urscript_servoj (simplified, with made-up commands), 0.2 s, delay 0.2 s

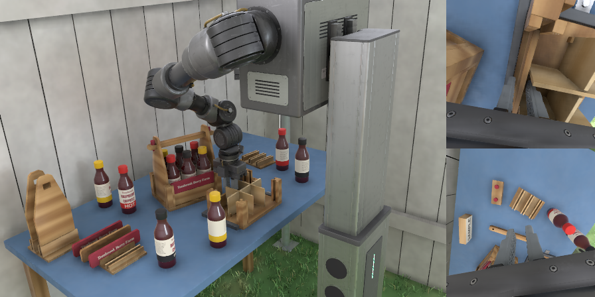R joints 103 44 -120 105 -68 4 26, 501 -340 282, 0 0 -100, -84 -55 0, 18. L joints 67 -7 -123 90 -60 -23 97, 332 -2 43, -1 0 -100, -100 1 1, 20. Torso joints 920. Base. Camera -541 1003 741, 62 -69 -37, -76 -65 -5
right: servoj([1.7900, 0.7678, -2.0881, 1.8335, -1.1825, 0.0639, 0.4566])
right: rq_move(214)
left: servoj([1.1657, -0.1179, -2.1532, 1.5697, -1.0411, -0.3962, 1.6897])
left: rq_move(209)
set_torso([0.920])
set_base([0.000, 0.000, 0.0000])

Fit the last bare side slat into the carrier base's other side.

left: servoj([1.2345, -0.1051, -2.0966, 1.6866, -1.1228, -0.3814, 1.7838])
set_base([0.000, 0.000, -0.0003])
